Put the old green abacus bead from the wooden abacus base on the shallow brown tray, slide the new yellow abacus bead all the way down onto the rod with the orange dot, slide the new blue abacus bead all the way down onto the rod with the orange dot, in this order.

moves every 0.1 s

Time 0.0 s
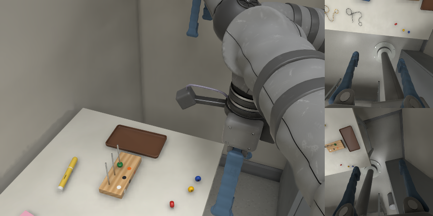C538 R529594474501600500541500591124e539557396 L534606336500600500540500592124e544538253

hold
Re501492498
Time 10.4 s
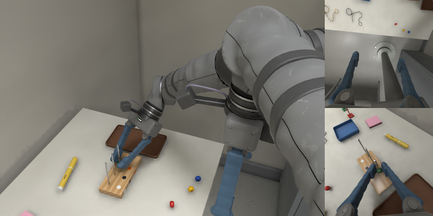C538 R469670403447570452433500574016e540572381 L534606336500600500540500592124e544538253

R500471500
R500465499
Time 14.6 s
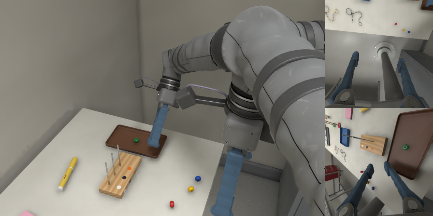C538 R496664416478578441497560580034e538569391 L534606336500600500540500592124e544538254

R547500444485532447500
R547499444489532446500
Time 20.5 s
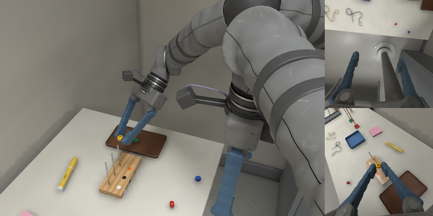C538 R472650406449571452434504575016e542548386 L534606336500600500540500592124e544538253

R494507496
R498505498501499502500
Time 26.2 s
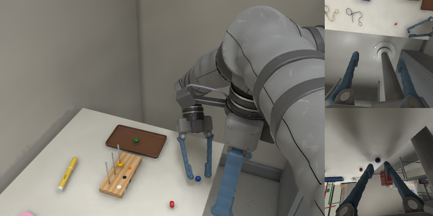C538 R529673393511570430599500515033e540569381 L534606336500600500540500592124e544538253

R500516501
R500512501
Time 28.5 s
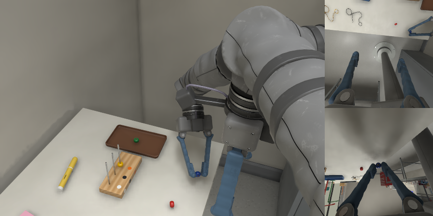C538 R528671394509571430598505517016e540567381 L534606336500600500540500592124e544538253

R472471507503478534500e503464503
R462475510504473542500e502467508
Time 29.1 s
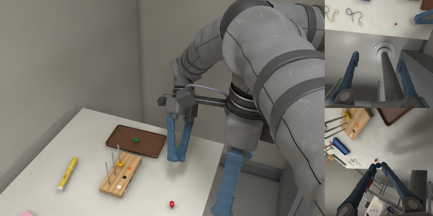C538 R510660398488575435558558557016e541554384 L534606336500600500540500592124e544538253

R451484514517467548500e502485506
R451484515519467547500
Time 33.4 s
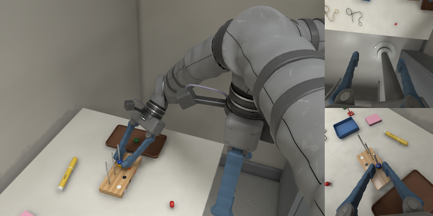C538 R471672405448571452432500574022e539566388 L534606336500600500540500592124e544538253

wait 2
R506495505
R513489511
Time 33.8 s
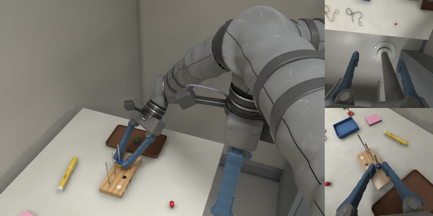C538 R471672405448571452432500574022e539566388 L534606336500600500540500592124e544538253

R521480519
R526472523
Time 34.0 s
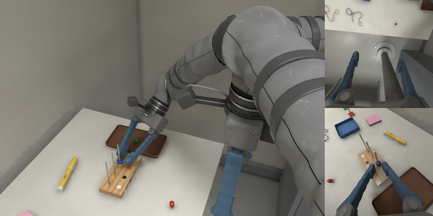C538 R474669408448571453432499574022e539564389 L534606336500600500540500592124e544538253

R527462524
R526455523e505460510
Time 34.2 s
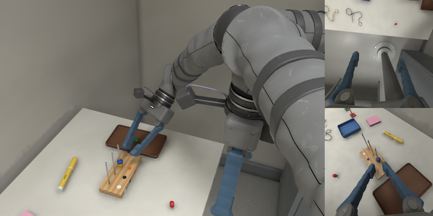C538 R478664412447571453433499574022e539559390 L534606336500600500540500592124e544538253

R523452520
R520455517
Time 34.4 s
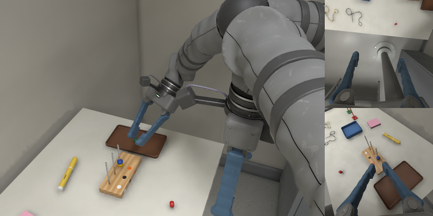C538 R482656415447571453433499574022e540552391 L534606336500600500540500592124e544538253

R516464513
R512473510
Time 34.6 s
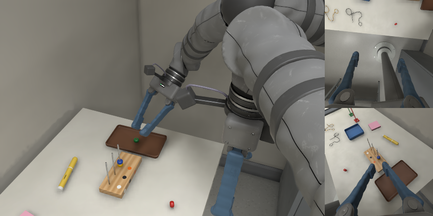C538 R485649418447571453433499574022e542546392 L534606336500600500540500592124e544538253

R507484506
hold
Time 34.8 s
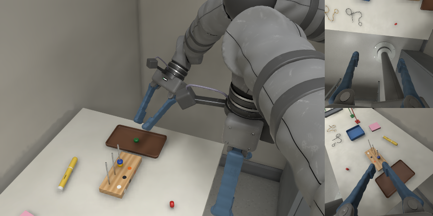C538 R486646419447571453433499574022e542544392 L534606336500600500540500592124e544538253

hold
hold
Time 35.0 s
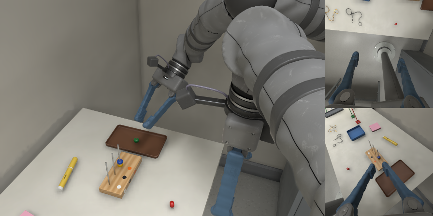C538 R487645419448571452432500574022e542543392 L534606336500600500540500592124e544538253

hold
hold
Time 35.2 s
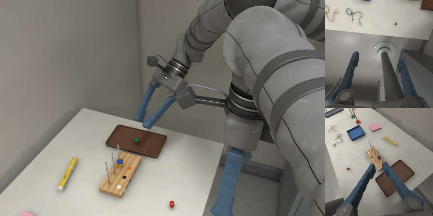C538 R487645419448571452432500574022e542543392 L534606336500600500540500592124e544538253

hold
hold
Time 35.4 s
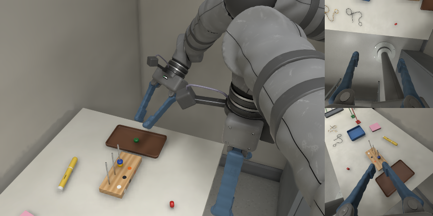C538 R487645419448571452432500574022e542543392 L534606336500600500540500592124e544538253

hold
hold
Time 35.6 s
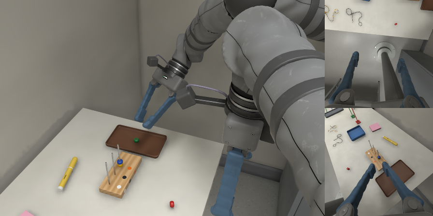C538 R487645419448571452432500574022e542543392 L534606336500600500540500592124e544538253

done
